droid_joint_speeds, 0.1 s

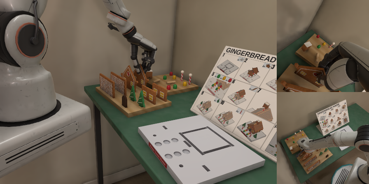R joints -13 24 112 -67 27 79, 674 87 893, 0 -1 -100, 94 -35 0, 3, tips 22 54 177, 34 78 178, 9 78 178, -14 58 85, -30 57 77. Torso joints 523. Base. Camera -154 -515 1181, 74 55 -37, 61 -80 3

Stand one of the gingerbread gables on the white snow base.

[0.00, -0.11, -0.02, 0.22, 0.07, -0.28, 1.00, 0.000, 0.000, 0.000, 0.000, 0.000, 0.000, 0.000, 0.000, 0.000, -0.004, 0.003, -0.011, 0.000, 0.000, 0.000, 0.000, 0.000, 0.000, 0.00]
